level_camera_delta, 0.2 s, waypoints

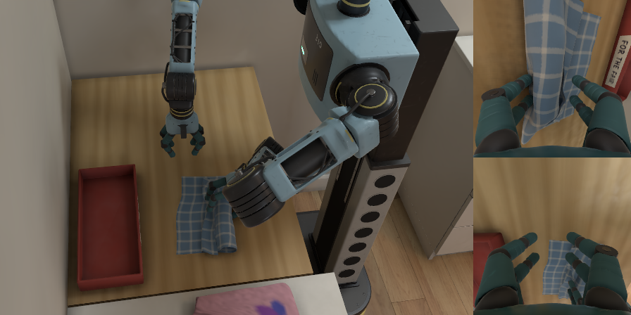R -83 1139 994, 0 100 0, 99 0 15, 42, tips 18 -29 131, 19 29 131, -19 30 131, -19 -29 131. L 27 1197 847, -50 86 -7, -86 -50 -12, 58, tips 18 37 131, 19 -37 131, -19 -38 131, -19 37 131. Base. Camera 1230, 4 76 65, 100 -5 0

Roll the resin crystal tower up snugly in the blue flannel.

R500500499500500500501t500500500m500500500r500499500 L501502499500500500501t500500501i500499500m500501500r500501499 B500500500
